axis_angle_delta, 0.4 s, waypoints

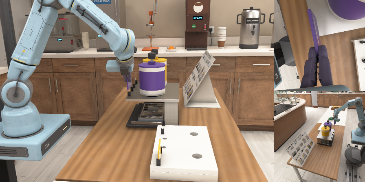R 499 104 237, 1 50 -87, 100 -1 0, 4. Base. Camera 693 -954 477, -14 95 -26, 99 14 -3

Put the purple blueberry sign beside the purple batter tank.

position: -0.8 6.8 -1.6; rotation: -0.29 0.76 0.59 0.2; gripper: 0.0
base: 0.0 0.0 0.0
